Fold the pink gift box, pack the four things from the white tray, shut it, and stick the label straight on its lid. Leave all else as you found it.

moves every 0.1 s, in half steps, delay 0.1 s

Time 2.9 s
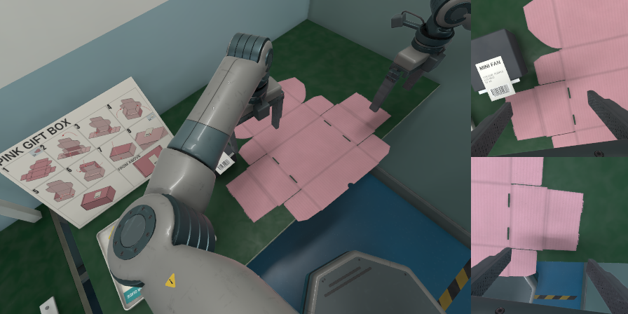C560 R600641371500600500585500553128e679586340 L497636340500600500585500553128e469570259

R480498524502498501500 L483498516500496500500 B490502496
R483498523 L485500515 B491502496
R485498519500498500500 L487498511 B493502497
R488498514 L489498508502498501500 B495501498
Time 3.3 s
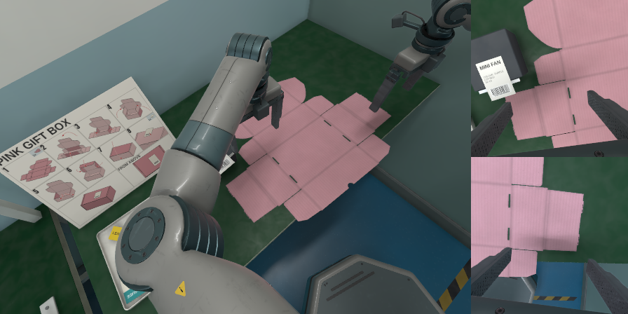C560 R600641371500600500585500553128e677585337 L497636340500600499585500553128e472570259

R490498510 L492498507 B496501498
R493498508 B497501498
L496498503
R497496501
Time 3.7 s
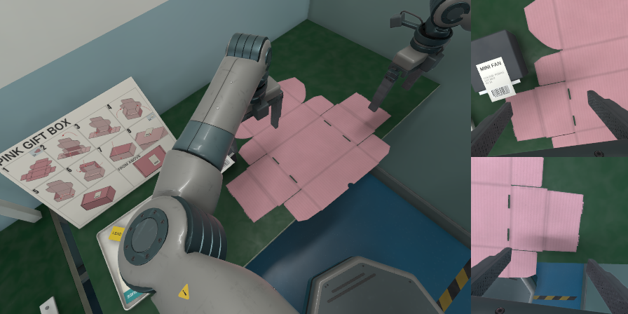C560 R600641371500600500585500553128e676585336 L497636341500600500585500553128e473570258

L498498499
hold
hold
hold
hold
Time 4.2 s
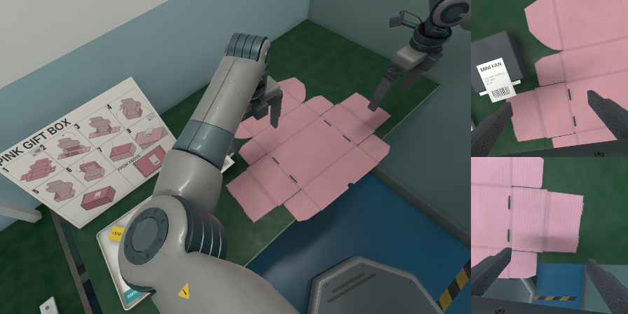C560 R599641372500600500585500553128e676585336 L496636341500600500585500553128e473569258

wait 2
Re494506503 Le503506506
Re494510506 L501496498e502510505
R501496498e494514506 Le501514507
Re493516508 Le501514507
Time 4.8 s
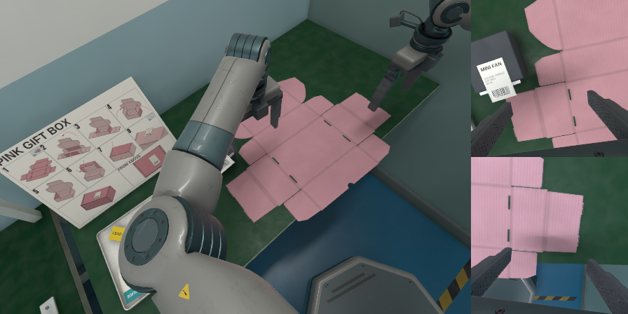C560 R599641372500600500585500553128e676586336 L496637341500600500585500553128e472571259

R499496497e493518508 Le501516507
Re493520508 Le501518507
Re493524510 Le501522507
Re493526510 Le500522509
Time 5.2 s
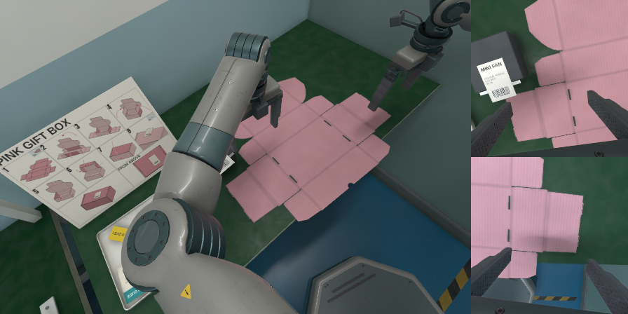C560 R599641372500600500585500553128e676589337 L496636341500600500585500553128e472573259

Re492528511 Le500524509
Re492528511 Le500526509
Re492528511 Le500526509
Re491528513 Le500526509
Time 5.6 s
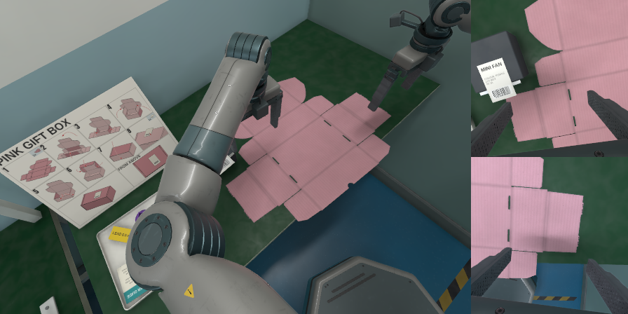C560 R599641372500600500585500553128e676594339 L496636341500600500585500553128e471577260

R501496498e489530512 Le500528509
Re489530512 Le501528510
Re489530512 Le501528510
Re489530512 Le501528510
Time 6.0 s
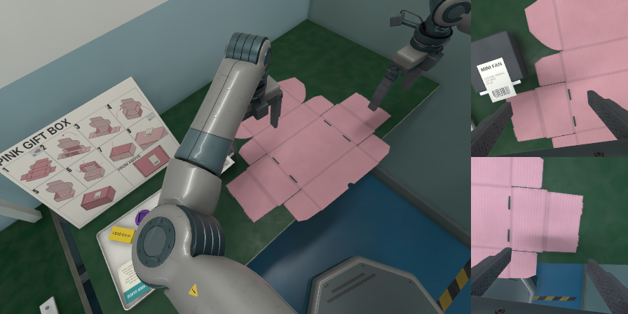C560 R599641372500600500585500553128e675598341 L496636341500600500585500553128e470582260

Re487530511 Le503530511
Re487530511 Le503526511
Re487528511 Le503526511
Re487528511 Le503528511
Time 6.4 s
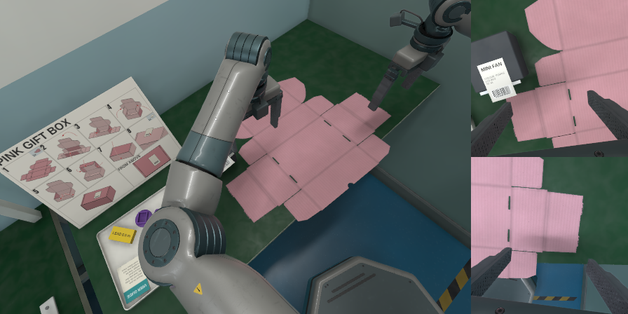C560 R599641372500600500585500553128e674603343 L496636341500600500585500553128e470586261

Re489524512 Le505528512
Re493516512 Le505528512
Re495512513 Le506526510
R501498498e496510512 Le506526510
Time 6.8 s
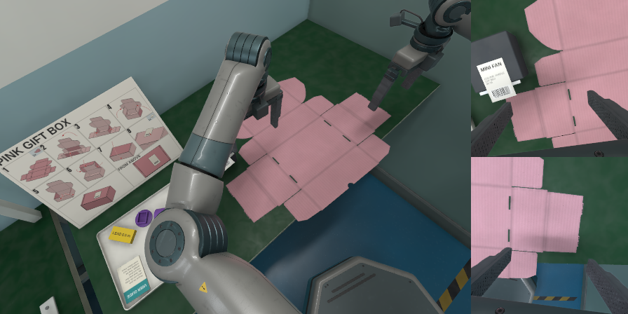C560 R599641372500600500585500553128e673606345 L496636341500600500585500553128e470590263

Re496508512 Le506524510
Re497508510 Le506522510
Re496506507 Le507520508
Re497504505 L499500497e505516507
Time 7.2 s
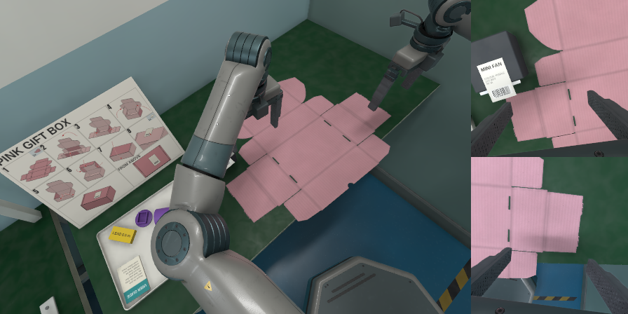C560 R599641372500600500585500553128e673608346 L497636341500600500585500553128e471594264

R501500498e497504505 Le505512507
hold
hold
hold
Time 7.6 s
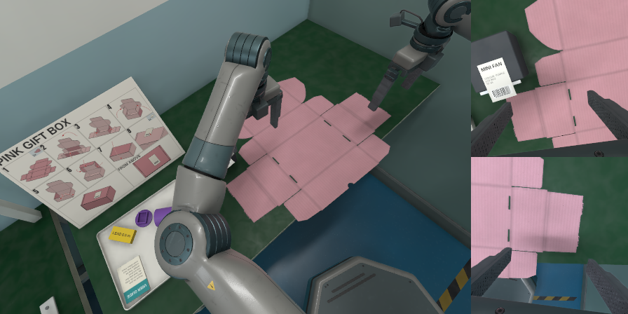C560 R599641372500600500585500553128e673608347 L496636341500600500585500553128e471595264

hold
hold
R482506513499498502460e488482505 L497510501501500498460
R459514530498498504460e473464508 L492520502502498496460e493508496
R433522552497496505460e450446512 L485532506503496495460e488504489
